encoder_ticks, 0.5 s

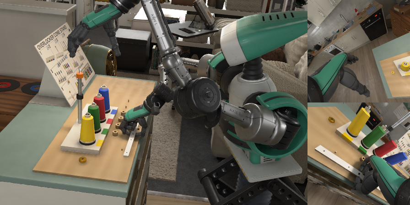R joints 91 56 -90 136 44 -94 94, 433 -151 871, -1 -4 -100, 96 -27 0, 9, tips 17 30 107, 18 64 108, 6 43 74, -10 41 66, -22 39 60. L joints 119 12 -40 59 47 -115 28, 584 121 1296, 0 -1 -100, -100 0 0, 96, tips 15 12 123, 21 -106 124, 4 -106 125, -13 -107 122, -28 -104 102. Torso joints 197. Base. Camera 602 1126 1627, -17 -89 -43, -99 15 8
3081,2690,1028,3601,2551,977,3121,9,17,30,107,18,64,108,6,43,74,-10,41,66,-22,39,60,3404,2181,1597,2715,2577,738,2372,96,15,12,123,21,-106,124,4,-106,125,-13,-107,122,-28,-104,102,197,0,0,2048

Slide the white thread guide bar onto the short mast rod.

3081,2690,1028,3601,2551,977,3121,0,18,38,103,20,52,104,6,43,72,-10,41,63,-21,39,58,3404,2181,1597,2715,2577,738,2372,96,15,12,123,21,-106,124,4,-106,125,-13,-107,122,-28,-104,102,197,0,0,2048
